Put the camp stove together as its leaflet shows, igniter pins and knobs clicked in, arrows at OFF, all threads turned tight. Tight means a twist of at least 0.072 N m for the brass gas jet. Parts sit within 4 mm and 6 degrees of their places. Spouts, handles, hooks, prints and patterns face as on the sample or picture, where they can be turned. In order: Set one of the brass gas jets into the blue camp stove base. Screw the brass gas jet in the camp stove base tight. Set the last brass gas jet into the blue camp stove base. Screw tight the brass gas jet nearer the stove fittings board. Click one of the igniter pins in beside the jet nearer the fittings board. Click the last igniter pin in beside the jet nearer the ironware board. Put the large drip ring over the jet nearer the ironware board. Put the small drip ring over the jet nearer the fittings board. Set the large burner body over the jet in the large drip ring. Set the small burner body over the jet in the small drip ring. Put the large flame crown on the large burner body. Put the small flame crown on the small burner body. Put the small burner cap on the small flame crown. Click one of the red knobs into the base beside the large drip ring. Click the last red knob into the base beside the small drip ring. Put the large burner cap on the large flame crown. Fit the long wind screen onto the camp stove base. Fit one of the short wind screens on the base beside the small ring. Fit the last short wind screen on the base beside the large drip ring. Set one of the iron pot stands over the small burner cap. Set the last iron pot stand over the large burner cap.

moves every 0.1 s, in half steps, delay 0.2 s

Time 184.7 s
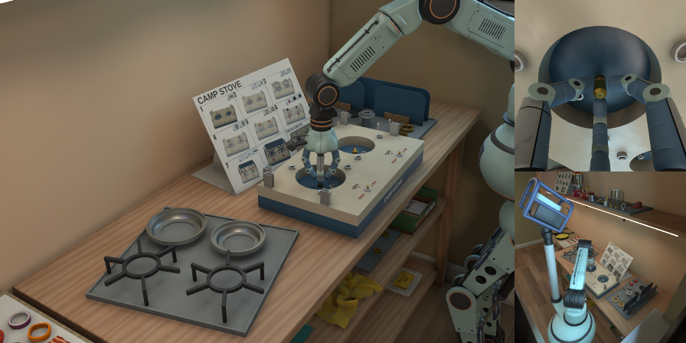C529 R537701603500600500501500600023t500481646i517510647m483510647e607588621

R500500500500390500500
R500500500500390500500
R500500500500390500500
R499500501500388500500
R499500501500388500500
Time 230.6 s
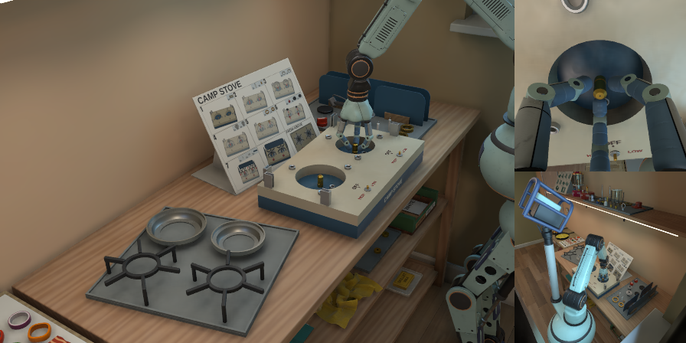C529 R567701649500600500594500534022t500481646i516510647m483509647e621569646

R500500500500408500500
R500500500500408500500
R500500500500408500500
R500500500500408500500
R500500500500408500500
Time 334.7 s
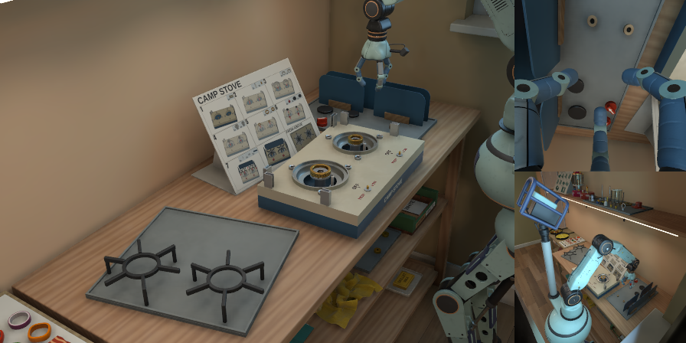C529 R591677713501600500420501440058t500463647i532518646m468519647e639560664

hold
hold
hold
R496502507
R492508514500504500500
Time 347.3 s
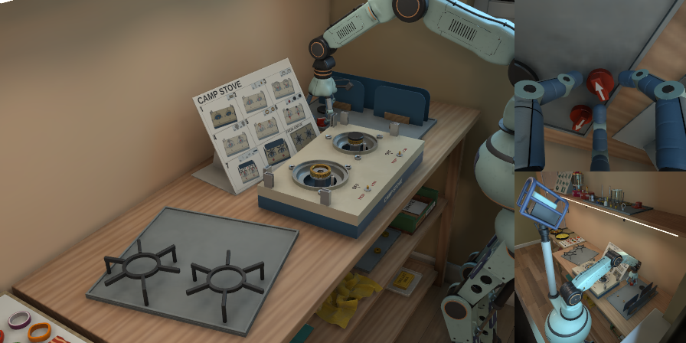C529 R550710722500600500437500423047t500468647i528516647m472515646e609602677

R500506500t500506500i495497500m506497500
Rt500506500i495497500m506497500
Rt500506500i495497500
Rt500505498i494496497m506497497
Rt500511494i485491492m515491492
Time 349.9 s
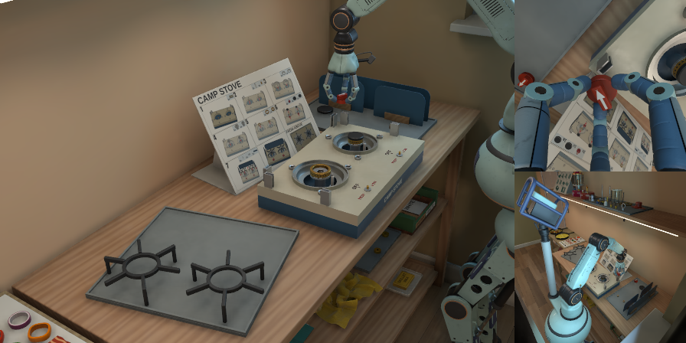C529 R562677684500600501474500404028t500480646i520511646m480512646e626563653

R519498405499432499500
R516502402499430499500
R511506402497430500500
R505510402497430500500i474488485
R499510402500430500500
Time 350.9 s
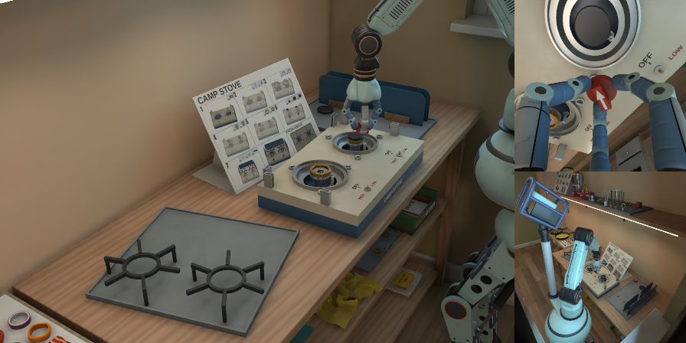C529 R569679630501600501588500452028t500480646i520512646m479511646e631555631

R492508401499446501500
R492508401499460499500
R492508407499474499500m525488486
R493506418499488501500
R494506428499496501500
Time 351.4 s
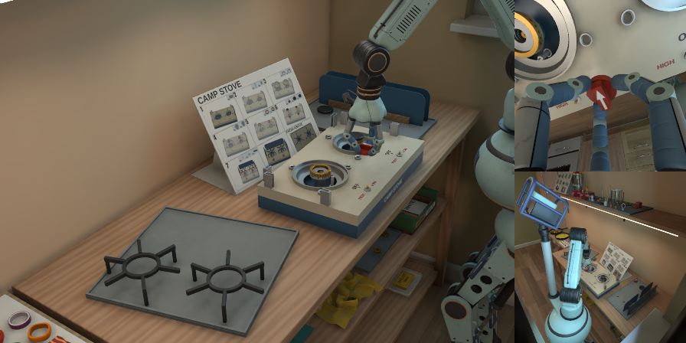C529 R567681603500600501600500505028t500480646i520512646m479511646e627558619

R497506445
R496504460
R498504476
R498504487
R498502496
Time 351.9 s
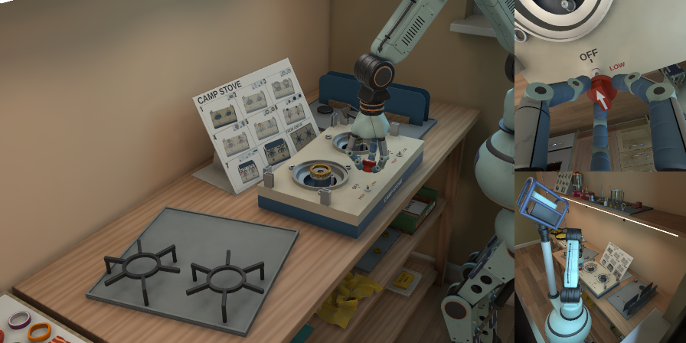C529 R566683585500600501599500511028t500480646i520512646m480512646e624561611

hold
hold
hold
hold
R500514500500502500500
R500528500
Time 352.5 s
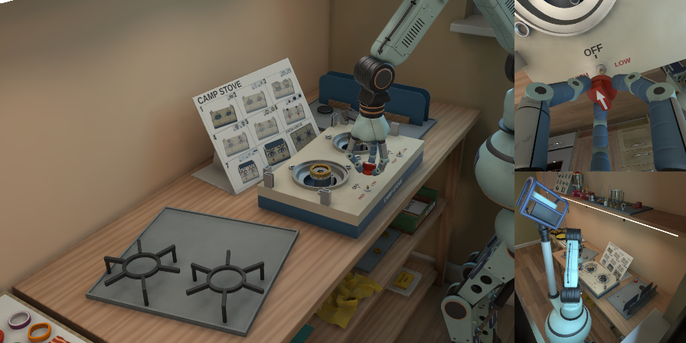C529 R566684583500600500599500511028t500480646i520512646m480512646e624561610

R500536500500504500500
R500538500
R500534500500502500500
R500524500
R500516500
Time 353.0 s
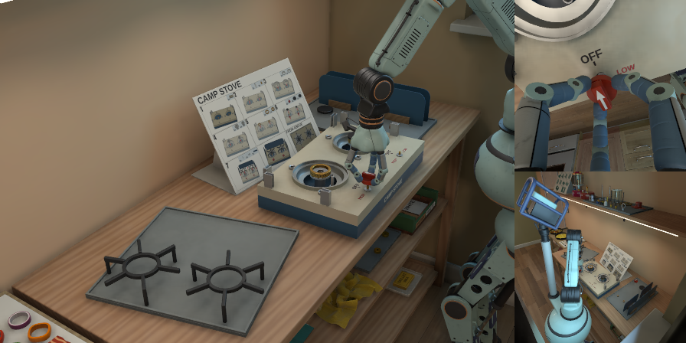C529 R566692584500600500600500508028t500480646i520512646m480512646e620565608

R500510500
R500506500i474489485
hold
hold
hold
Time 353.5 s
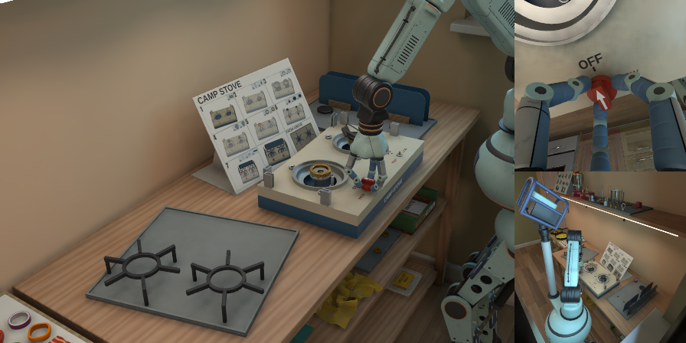C529 R566695584500600500600500508028t500480646i520512646m480512646e618567608

R500504500t500519491i471487483m528487484
R500508500t500519490i471487482m528486483
R500512500i470487482
R500512500
R500516500
R500520500
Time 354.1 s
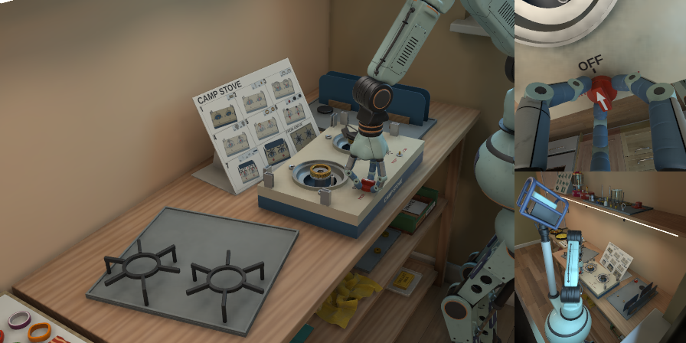C529 R566696584500600500600500508028t500480645i519512646m480512646e617567607

Rt500520490i474484484m527484484
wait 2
R501512499
R501508499
R501504499
R501500499t500515493i479488489m521488489
R500500500t500505498i492496497m508496497
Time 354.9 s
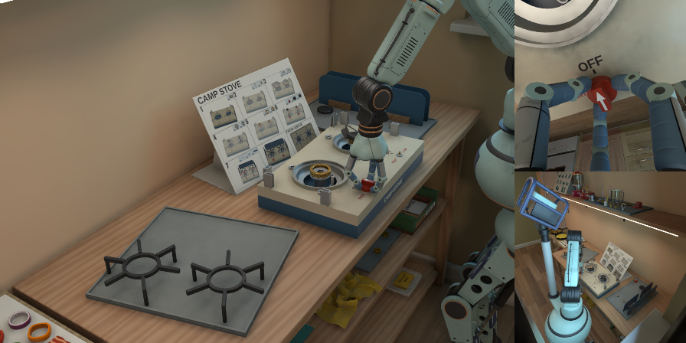C529 R566696584500600500600500508028t500480645i520511646m480512646e617568607

Rt500499500i501501500m500501500
Rt500497500i502501500m498502500
Rt500496500i504502500m496503500
Rt500492500i505503500m495503500
Ri505503500m496503500
Ri502501500m499501500
hold
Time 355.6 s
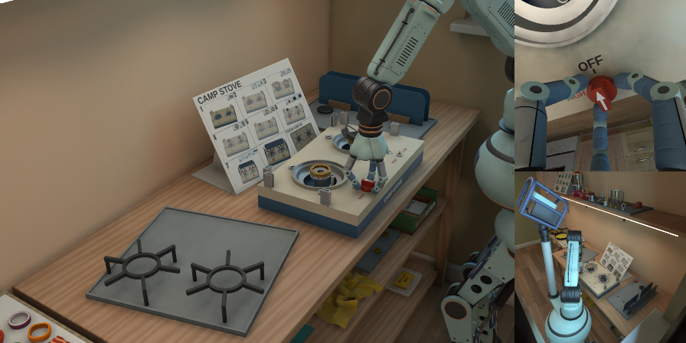C529 R566696584500600500600500508038t500474646i524514646m475514646e617567607

hold
R500498500
R501488499
R500474500t500498500i502501500m499501500
R500458503
R499444507500502500500
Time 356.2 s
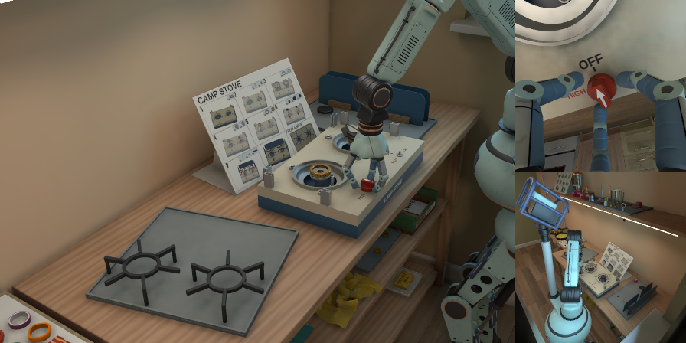C529 R566695583500600500600500508044t500470646i526515646m474515646e618567608

R500432520500510500500m499500500
R499424535500518500500
R498422554500526500500
R499428568500536500500
R497434578500546500500
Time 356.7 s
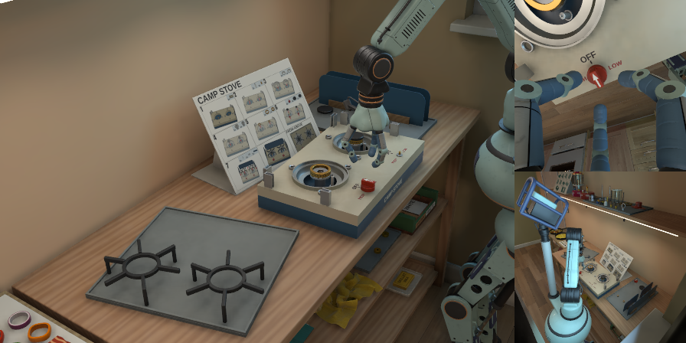C529 R565679588500600500600500501048t500468646i528516646m473516646e627559613

R499442585500552500500
R500450589500556500500
R502456593501558501500
R502462596501558501500
R503468598500556500500
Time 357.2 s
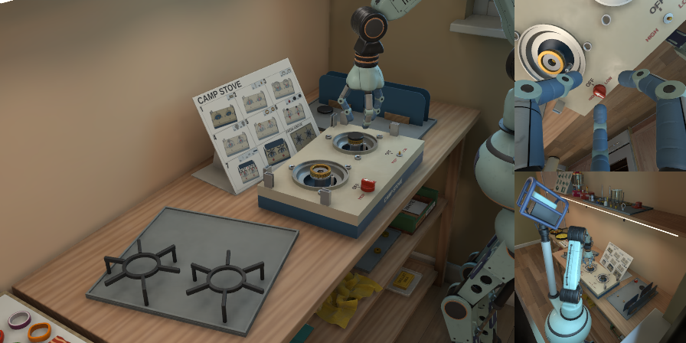C529 R565660612499600499588501452048t500468646i528516646m472516646e638551624

R505474599500558500500
R505480599500558500500
R505488602500556500500
R505494602501556501500
R502500602501556501500
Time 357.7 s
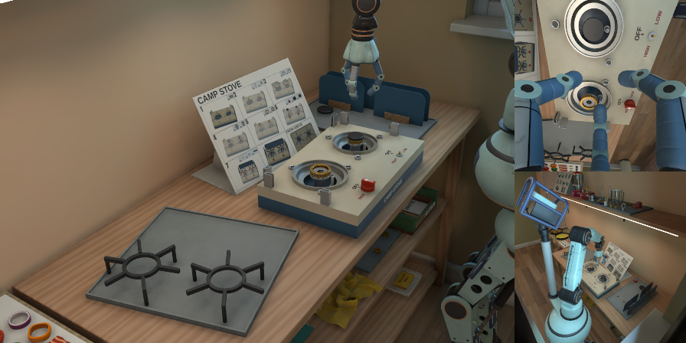C529 R566653640498600499549500413048t500468646i528516646m472516646e644549632

R499504602499558501500
R495512601499558501500
R492520603500558500500
R487526601500558500500
R479532597499556501500
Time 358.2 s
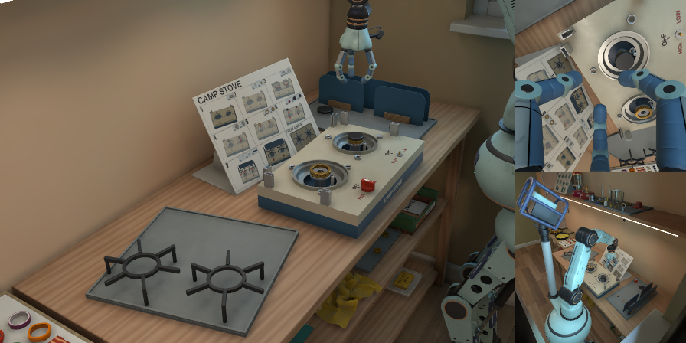C529 R565654668496600499497499400048t500468646i528516646m472516646e642551641

R475538592499554501500
R472542590499552501500
R466544587499544501500
R462548583501534501500
R458550579501524501500
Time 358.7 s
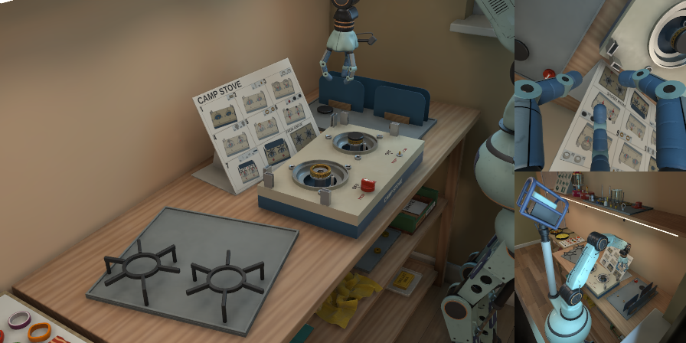C529 R559664694496600499448497415048t500468646i528516646m472516646e630561654

R456554577501514501500
R456558574
R455560570501500501500
R453560566
R453562563
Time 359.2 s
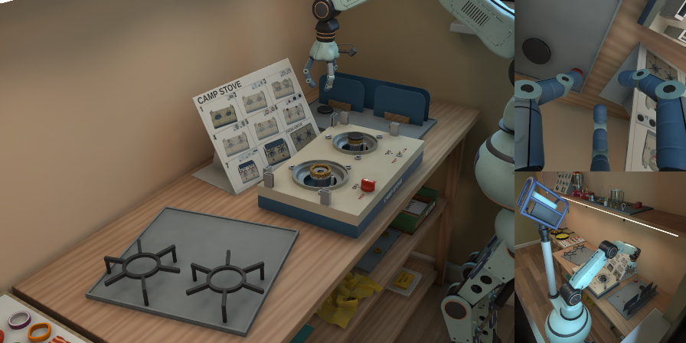C529 R549677714496600500434497425048t500468646i528516646m472516646e617580668

R459562555
R467558543
R475550529
R483540517
R492524509
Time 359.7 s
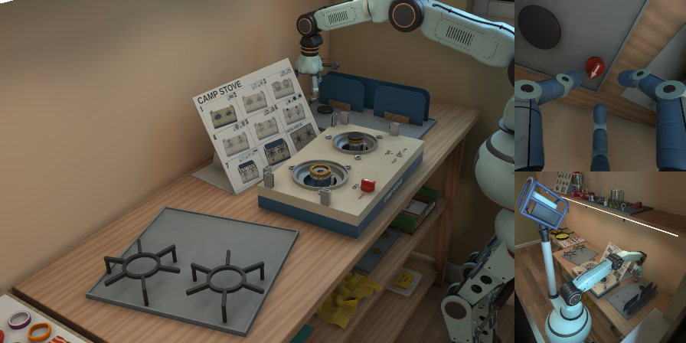C529 R537695730496600499435497424048t500468646i528516646m472516646e608610679

R496514504
R499506501
hold
hold
hold
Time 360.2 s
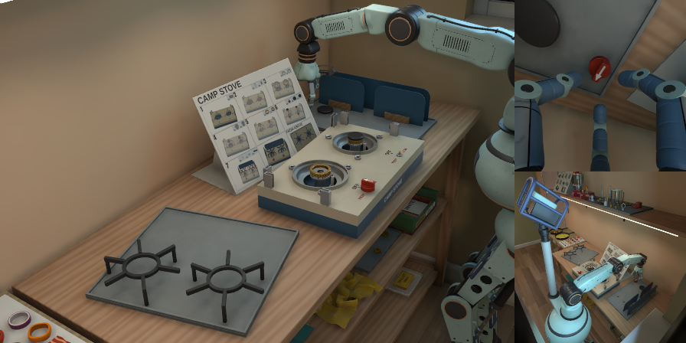C529 R535700732495600500435497424048t500468646i528516646m472516646e606620681

R500514500
R501528499499500501500
R501540499
R501546501
R501546501
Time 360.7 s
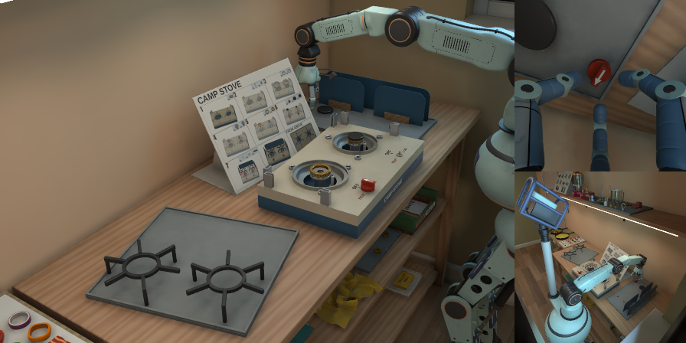C529 R535704732495600499435496424048t500468646i528516646m472516646e606621681

R499536501t500503500i496498500m504498500
R500524500
R500512500500500500500t500503500
R500506500t500501500
Rt500507499i491495497m509495497
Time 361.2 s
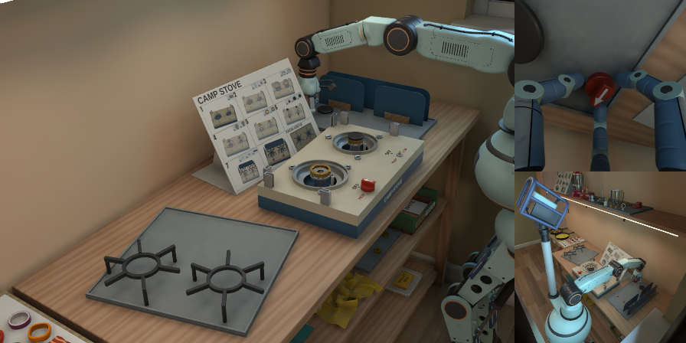C529 R535714732494600499435496424042t500471646i525515646m475514646e606628682

R501500501t500502500i496498499m504498499
R503498500500500497500t500509497i488493495m513493495
R506500500t500499501i503502501m497502501
R506500500501500496500t500498501i504502502m495503502
R507498501501500496500i505503502
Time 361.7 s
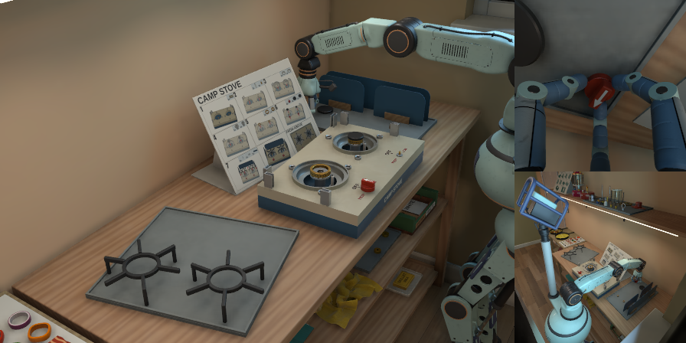C529 R536714732496600499435497424031t500475645i520512645m481511645e606629682

R506500500500500494500t500504501i498499501m502499501
R504500501i496498500m504497500
R503502500500500497500t500505500i495497500m505497500
Rt500502499i499499499m502499499
Rt500509496i490494495m510494495
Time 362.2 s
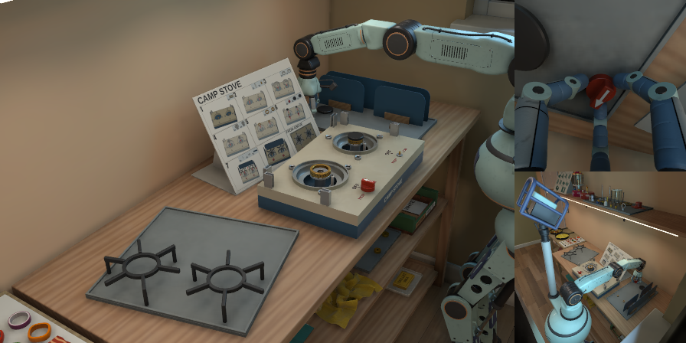C529 R537714732499600500435499424034t500476647i522513647m478513647e605631681

Rt500516493i481489490m519489490
Rt500521490i475486486m525485485
Ri477486487m524486486
hold
Rt500519491
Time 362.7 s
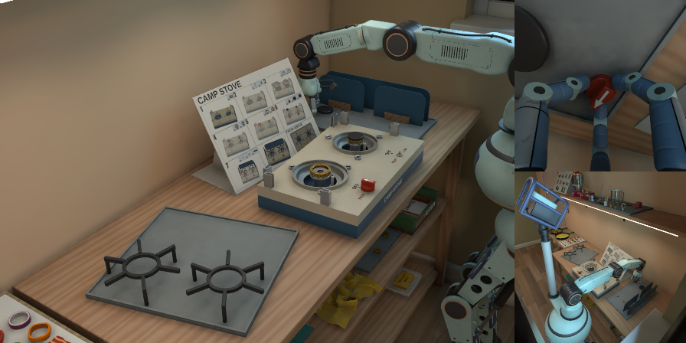C529 R538714732500600500435500424029t500478646i520512646m481511646e605632681

hold
R501498501
R501488501
R501476499
R507462496
R513448493
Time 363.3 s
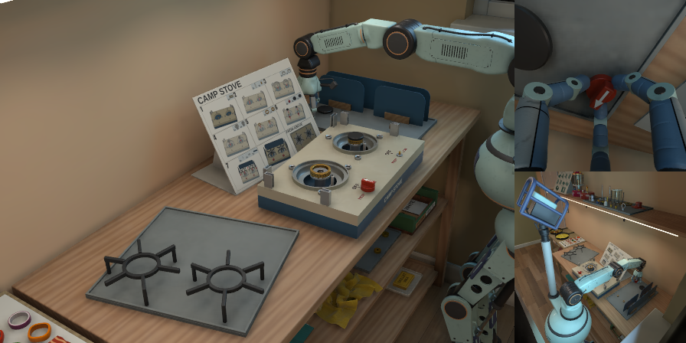C529 R538713733500600500435500424029t500478646i520512646m481511646e605631682

R529438484
R546432475500498500500
R562434468
R573442459499496499500
R575450453499496499500
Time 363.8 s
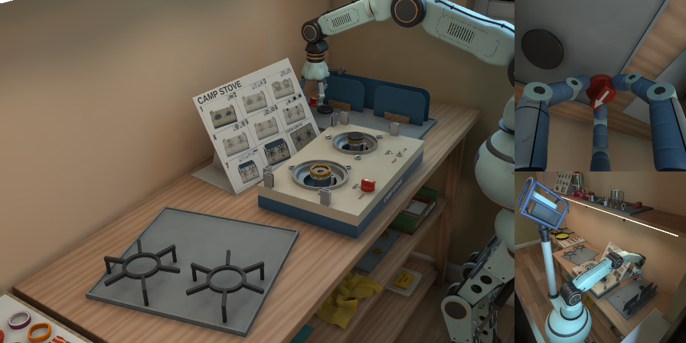C529 R545697728499600500435500424029t500478646i520512646m481511646e609606679

R578456450499496499500
R578462447499496499500
R579466443500496497500
R578470439500496497500
R575474436499496499500
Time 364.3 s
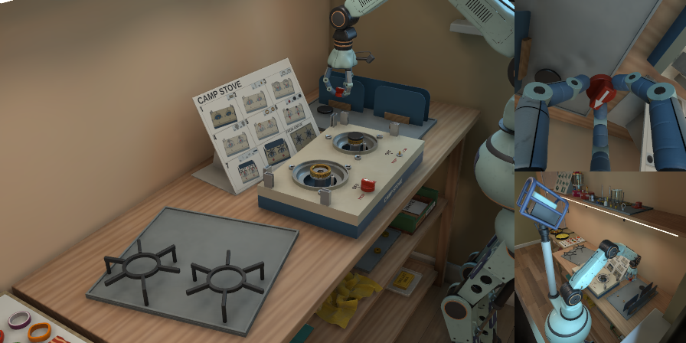C529 R567684715499600500438499421029t500478646i520512646m481511646e623576670

R572478431497496497500
R565484427497496497500
R556488418499496499500
R549494411499496499500
R539500407499496499500
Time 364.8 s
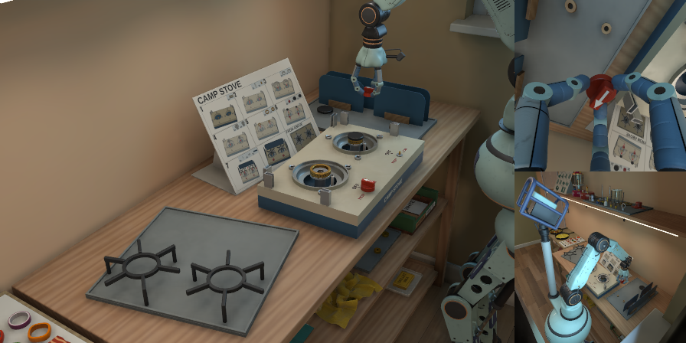C529 R586678696499600500441500419029t500478646i520512646m481511646e637558658

R529504403499496499500
R519506402499496499500
R511510402499496499500
R506512401
R505514399499498499500i478485487m522486487
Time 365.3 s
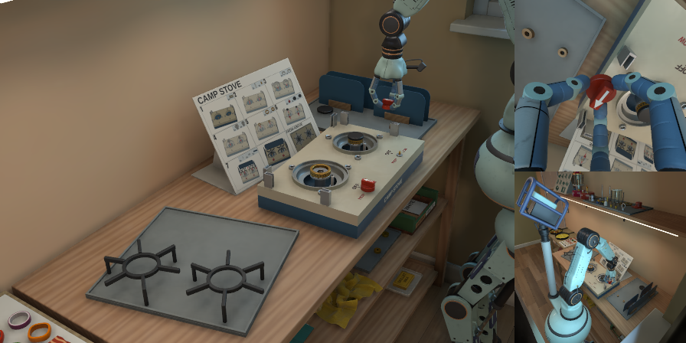C529 R595678670500600500444500417029t500478646i520512646m481511646e646550645

R504512401
R502512402499498501500
R498512412
R498512424
R499508441
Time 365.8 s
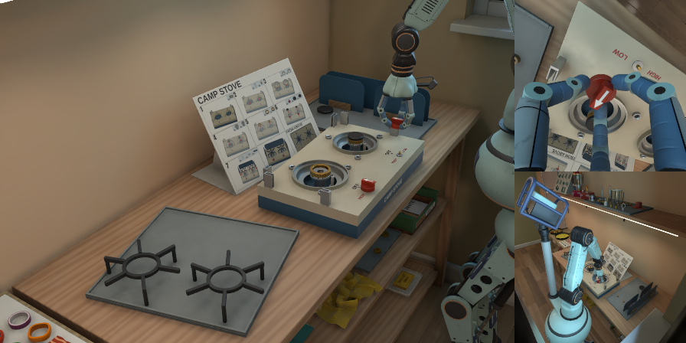C529 R597682643500600501446500416029t500478646i520512646m481511646e647548636

R498506456
R498504473
R500502486
R500500494
R499500499
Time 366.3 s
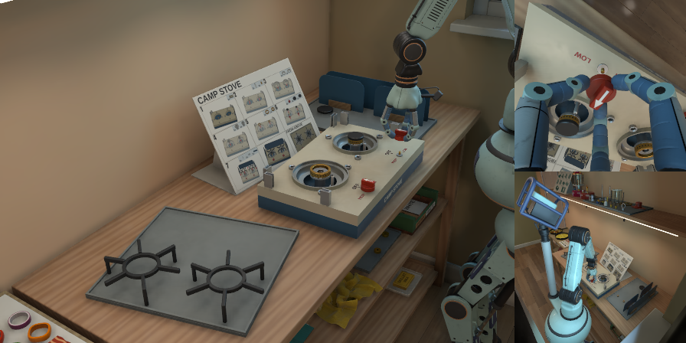C529 R596684630500600500446500416029t500478646i520512646m481511646e645548631

hold
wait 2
R500514500501498499500
R500528500
R500536500503496500500
R500538500504496501500
